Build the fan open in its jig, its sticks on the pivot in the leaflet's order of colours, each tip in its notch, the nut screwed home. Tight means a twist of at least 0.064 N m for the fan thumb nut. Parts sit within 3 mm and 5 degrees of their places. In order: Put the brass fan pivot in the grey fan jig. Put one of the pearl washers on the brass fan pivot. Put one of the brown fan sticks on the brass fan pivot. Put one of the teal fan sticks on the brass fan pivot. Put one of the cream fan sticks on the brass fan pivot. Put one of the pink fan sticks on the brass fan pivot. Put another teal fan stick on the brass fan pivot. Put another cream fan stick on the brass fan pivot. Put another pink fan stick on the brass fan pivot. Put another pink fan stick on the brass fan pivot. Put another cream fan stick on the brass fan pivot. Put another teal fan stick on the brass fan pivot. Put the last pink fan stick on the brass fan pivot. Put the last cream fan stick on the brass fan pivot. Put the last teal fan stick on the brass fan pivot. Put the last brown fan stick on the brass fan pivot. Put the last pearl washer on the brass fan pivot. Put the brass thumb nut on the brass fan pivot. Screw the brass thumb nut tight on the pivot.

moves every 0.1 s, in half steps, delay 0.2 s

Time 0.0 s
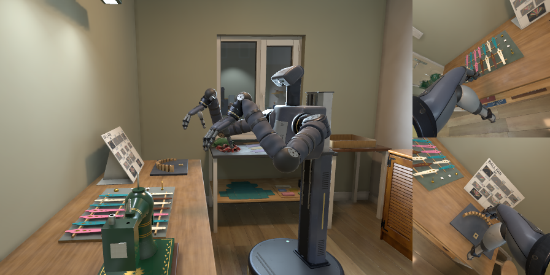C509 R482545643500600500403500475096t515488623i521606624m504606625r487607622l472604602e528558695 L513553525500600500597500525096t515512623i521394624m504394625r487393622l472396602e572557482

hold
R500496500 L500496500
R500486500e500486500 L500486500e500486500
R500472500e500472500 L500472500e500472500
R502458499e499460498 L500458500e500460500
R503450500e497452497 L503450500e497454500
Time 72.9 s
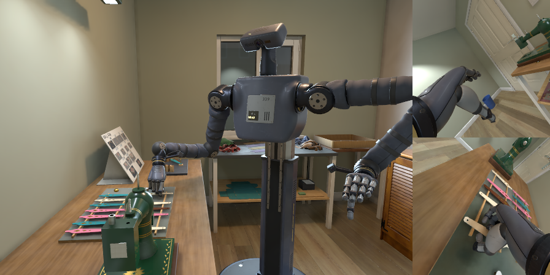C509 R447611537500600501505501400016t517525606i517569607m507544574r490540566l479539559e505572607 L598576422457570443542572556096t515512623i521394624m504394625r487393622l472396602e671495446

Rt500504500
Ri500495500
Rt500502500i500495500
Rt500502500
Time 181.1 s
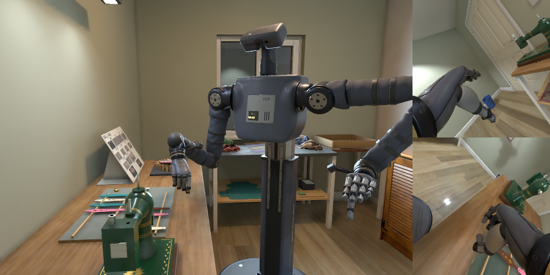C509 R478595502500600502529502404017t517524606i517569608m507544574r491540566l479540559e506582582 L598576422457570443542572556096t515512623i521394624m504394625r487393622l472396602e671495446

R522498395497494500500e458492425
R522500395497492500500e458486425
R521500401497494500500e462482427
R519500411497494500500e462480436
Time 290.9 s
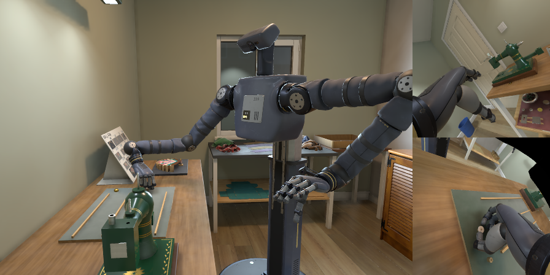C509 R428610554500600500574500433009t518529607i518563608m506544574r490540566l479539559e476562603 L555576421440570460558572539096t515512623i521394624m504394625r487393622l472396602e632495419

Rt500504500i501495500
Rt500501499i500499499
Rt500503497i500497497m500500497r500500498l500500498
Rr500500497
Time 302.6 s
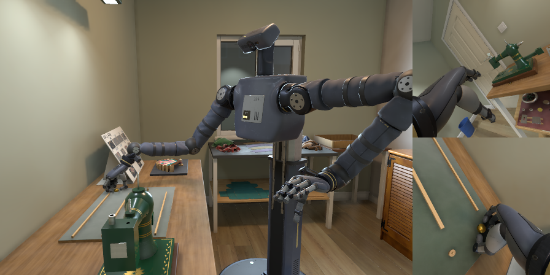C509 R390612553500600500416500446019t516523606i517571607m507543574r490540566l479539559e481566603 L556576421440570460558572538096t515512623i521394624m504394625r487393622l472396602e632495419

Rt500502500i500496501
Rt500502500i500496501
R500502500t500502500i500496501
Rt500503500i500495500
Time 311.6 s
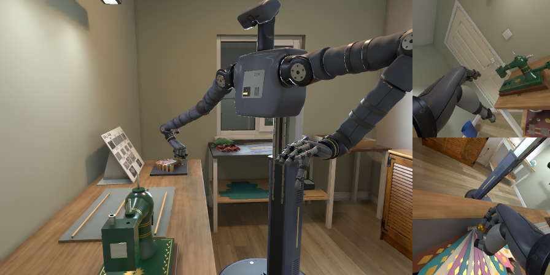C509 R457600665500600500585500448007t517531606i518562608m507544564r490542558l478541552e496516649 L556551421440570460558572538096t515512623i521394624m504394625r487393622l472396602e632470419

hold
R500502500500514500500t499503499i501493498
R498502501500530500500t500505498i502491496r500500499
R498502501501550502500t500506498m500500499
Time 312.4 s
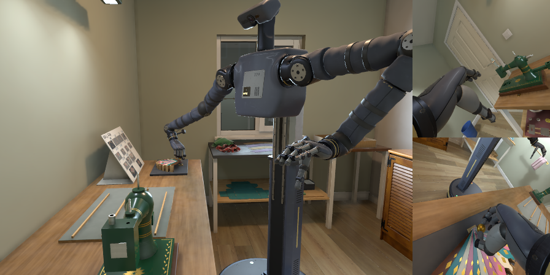C509 R457601666500600500555500416007t517531607i519562608m507544563r490543557l478542551e498518649 L556551420440570460558572539096t515512623i521394624m504394625r487393622l472396602e632470419

R503504503500610500500
R504502505500610500500
R504502505500610500500
R504502505501610502500
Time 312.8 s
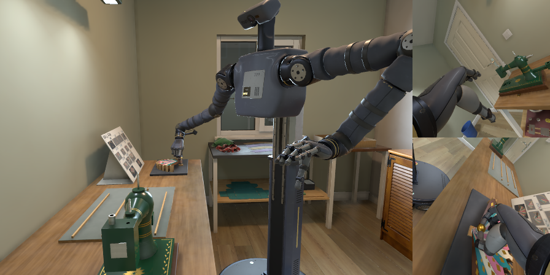C509 R457601666500600500478500402007t516531606i519562607m507544563r490543556l478542551e514520653 L556551421440570460558572539096t515512623i521394624m504394625r487393622l472396602e632470419

R505502503501610502500e615508484
R507502502501602502500
R506502500500592500500e578514468
R504502499500586500500e562532456
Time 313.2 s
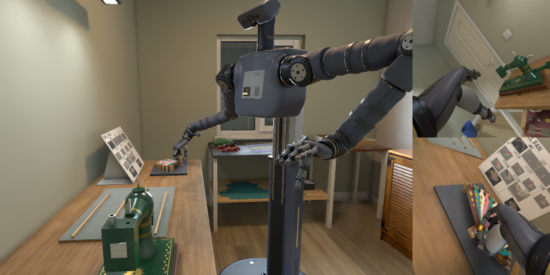C509 R457601666501600500414500449007t516531607i519562607m507544563r490543556l478542551e539523651 L556551420440570460558572539096t515512623i521394624m504394625r487393622l472396602e632470419

R504502499501582502500e548538452
R505502496501580502500
R503502497500582500500e517574415
R503502497500584500500
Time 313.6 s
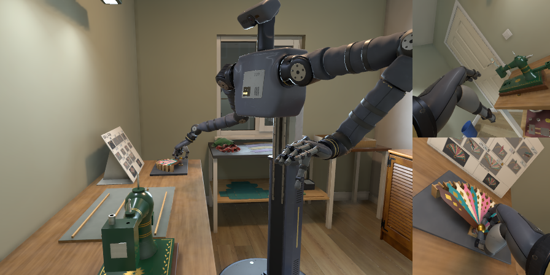C509 R458601667500600500400500510007t517531607i519562607m507544563r490543556l478542551e553528643 L555551421440570460558572538096t515512623i521394624m504394625r487393622l472396602e632470419

R502502496502590499500
R502502496502600499500
R502502496500606497500
R500502494500610497500t502506497m500501499r500500499
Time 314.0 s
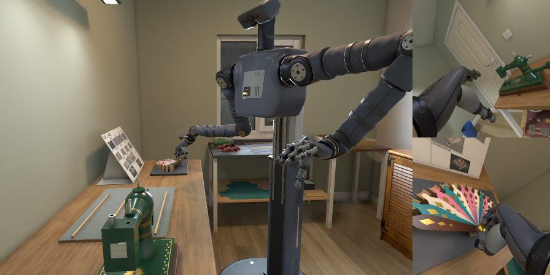C509 R458601666499600500427500568007t517531607i519562608m507544563r490543556l478542551e552545622 L556551421440570460558572538096t515512623i521394624m504394625r487393622l472396602e632470419

R499502496500610497500
R499502496500610497500e375514438
R496502495500610497500
R496502495500610497500
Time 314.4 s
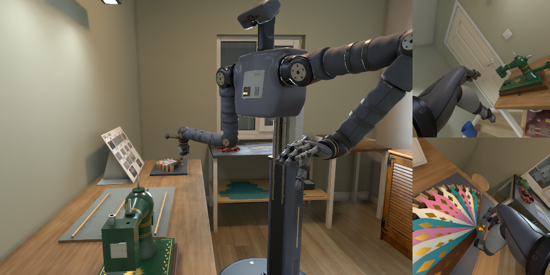C509 R458601666499600499499501600007t518531606i519562607m507545562r490543556l478542551e531558599 L556551421440570460558572538096t515512623i521394624m504394625r487393622l472396602e632470419

R496502495500610497500
R495500497499610498500
R496500498499610498500
R494500500499610498500
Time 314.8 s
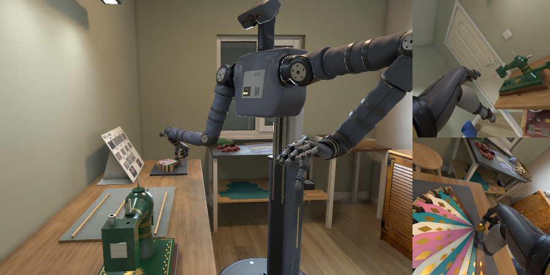C509 R458601666499600500572501569007t518531606i519562607m507545562r490543556l478542551e504555593 L556551420440570460558572538096t515512623i521394624m504394625r487393622l472396602e632470419

R494500500499610498500
R496500501499610498500
R497500503499606498500e442428574
R497500503498594501500e455432564
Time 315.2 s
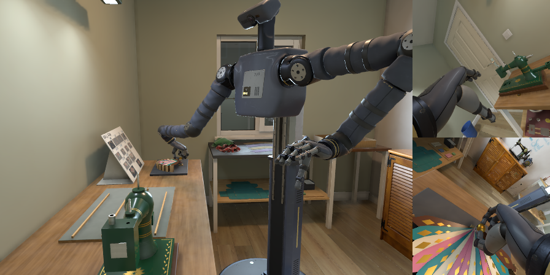C509 R457601665499600501600501494007t518531606i519562607m507545562r490543556l478542551e482542602 L556551420440570460558572539096t515512623i521394624m504394625r487393622l472396602e632470419

R496500501498578501500
R497500500500556500500e487464540
R498500501500536500500
R498500501500518500500
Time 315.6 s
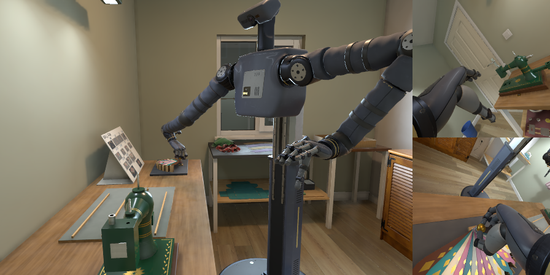C509 R457601666500600500576500435007t518531606i519562607m507545562r490543556l478542551e473529615 L556551420440570460558572539096t515512623i521394624m504394625r487393622l472396602e632470419

hold
hold
Rt500504498i501495498
Rt500501500i500499500
Rt500499500i500501500
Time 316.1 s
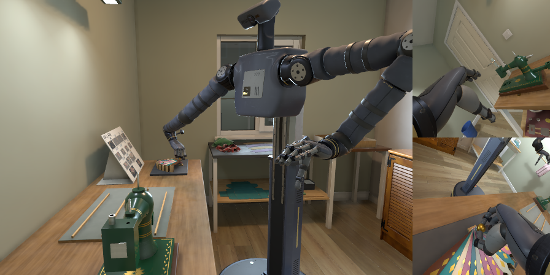C509 R457601665500600500568500427007t518531606i519562607m507545562r490543556l478542551e472526618 L556551421440570460558572539096t515512623i521394624m504394625r487393622l472396602e632470419

Rt500497501i500502500
Rt500496500i500503500
Rt500495501i500504500
Rt499497500i499503500m500499502r500499501l500499501
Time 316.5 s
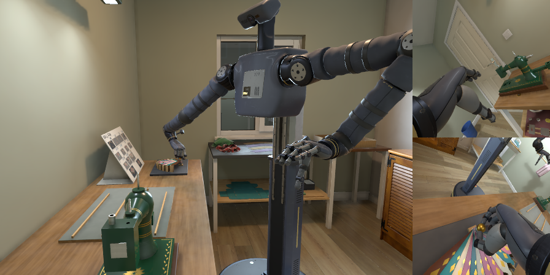C509 R457601666500600500568500427009t518530607i519563608m507545562r490543556l478542551e472526618 L556551421440570460558572538096t515512623i521394624m504394625r487393622l472396602e632470419

Ri499502500m500499505r500499502l500500503
Rt499500499i499501500m500499506r500498506l500499504
Rm500500506r500499504l501498506
R500500500500496500500m500500506r500497504
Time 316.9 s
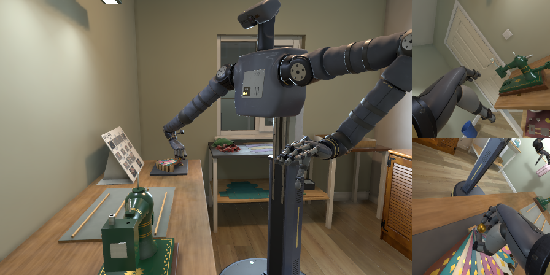C509 R457601666500600500568500427015t517525607i518567608m507544565r490542557l478542552e472526618 L555551421440570460558572538096t515512623i521394624m504394625r487393622l472396602e632470419

R499498498500484500500m500499505r500498503l500500502
R500498497500468500500r500499503l500500502
R502498499500450500500e492518460
R502498499500432500500
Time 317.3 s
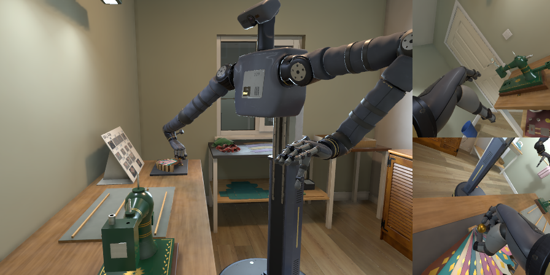C509 R457601666500600500572500431015t517526606i517568608m507544572r490539563l478540558e472527617 L556551421440570460558572538096t515512623i521394624m504394625r487393622l472396602e632470419

R503498497500414500500r500501501l501499501
R504500499500400500500r500501501
R504498499500396500500m500500501r500501501
R503498500500396500500
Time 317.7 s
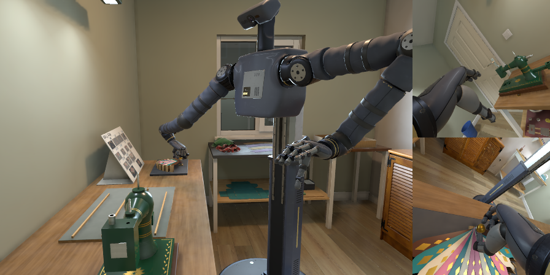C509 R457601665500600500596500473015t517526606i517568608m507543574r490539565l478539559e472533605 L555551421440570460558572539096t515512623i521394624m504394625r487393622l472396602e632470419

R503500500500398500500
R501500502500398500500
R501502502501396502500
R503502503501396502500
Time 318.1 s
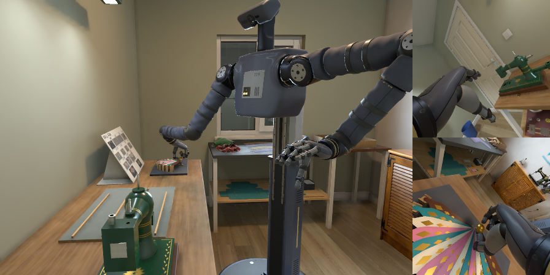C509 R458600665500600499587501549015t517526606i517568608m507543574r490540566l479539560e484546588 L555551420440570460558572539096t515512623i521394624m504394625r487393622l472396602e632470419

R503500503501398502500
R501500504501398502500
R501502504500396500500
R501502504500396500500
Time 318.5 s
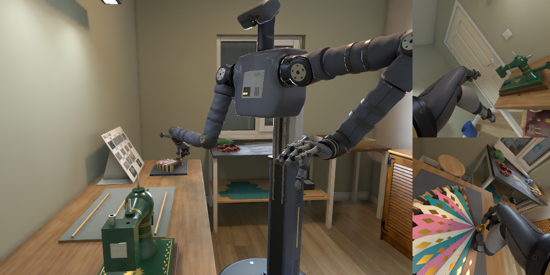C509 R458600666500600499537501593015t517525606i517568608m507543574r490540566l479539560e505556581 L555551420440570460558572539096t515512623i521394624m504394625r487393622l472396602e632470419

R500500506500398503500e621500581
R500500506500398503500
R500500506498396501500
R498500504497396503500
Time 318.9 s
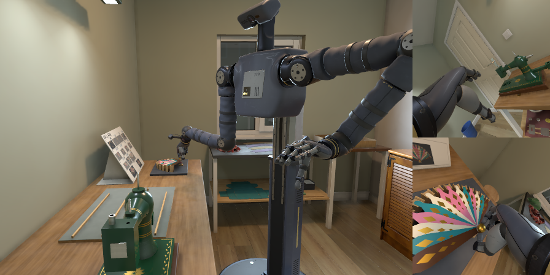C509 R458600666501600501452500588015t517526606i517568608m507543574r490540566l479539560e530559592 L555551420440570460558572539096t515512623i521394624m504394625r487393622l472396602e632470419

R498498504497398503500e556438628
R498498504498398501500e521436618
R498498504498398501500e488442604
R498500504497398500500
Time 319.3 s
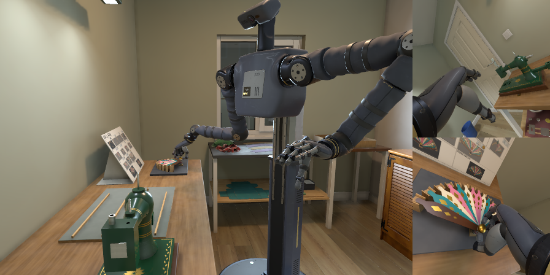C509 R458601666501600501404500529015t517526606i517568608m507543574r490540566l479539560e548549618 L556551421440570460558572538096t515512623i521394624m504394625r487393622l472396602e632470419

R497498503497396500500
R494496502497396500500
R496496501497396500500
R496496501497396500500
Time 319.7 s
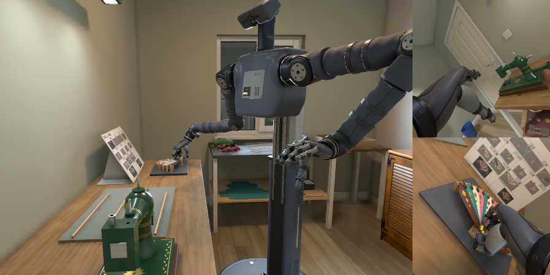C509 R457601666500600501411501454015t517526606i517568608m507543574r490540566l479539560e542537638 L556551421440570460558572538096t515512623i521394624m504394625r487393622l472396602e632470419

R497496500497398500500
R497496500499398498500
R498494501500396500500
R498494501500396500500
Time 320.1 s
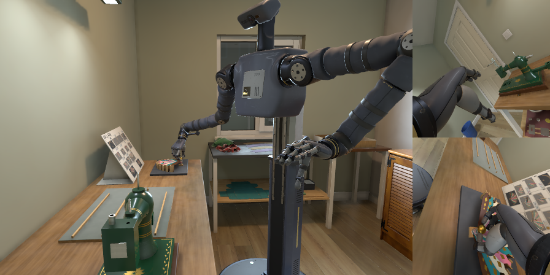C509 R457601665499600500470500405015t517526606i517568608m507543574r490540566l479539560e521529647 L556551421440570460558572538096t515512623i521394624m504394625r487393622l472396602e632470419

R501494502500398497500
R501492502500402497500
R500494503502412499500
R500496503502428499500
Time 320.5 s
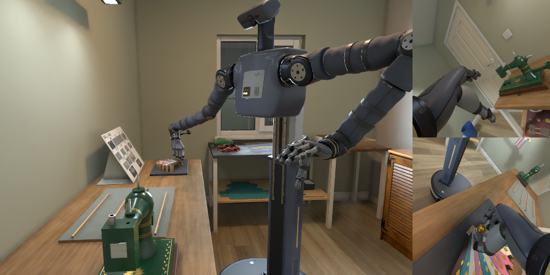C509 R457601665499600500545500411015t517525606i517568608m507543574r490540566l479539560e503522647 L555551421440570460558572538096t515512623i521394624m504394625r487393622l472396602e632470419

R501496502502448499500
R500496500499468498500
R501500502499486498500
R500500500500496500500
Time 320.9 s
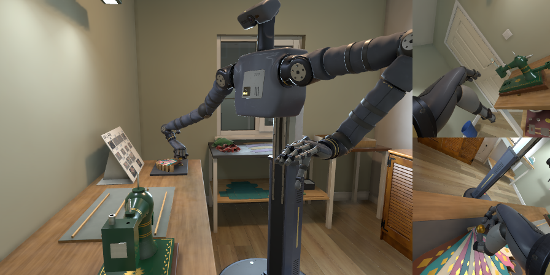C509 R457600665499600500585501448015t517525606i517568608m507543574r490540566l479539560e499520647 L555551421440570460558572538096t515512623i521394624m504394625r487393622l472396602e632470419

hold
hold
Rt500505500i500495500
hold
